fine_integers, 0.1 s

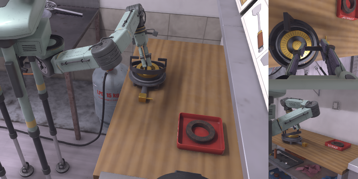R 676 44 150, 24 -35 -90, -24 -92 30, 46. Base. Camera 495 -1111 912, 8 77 -63, 100 -9 2
67643,4440,15015,27612,-2889,3985,4646,0,0,0

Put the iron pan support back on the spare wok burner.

67117,2980,12715,29063,-3428,4488,3658,2,1,0
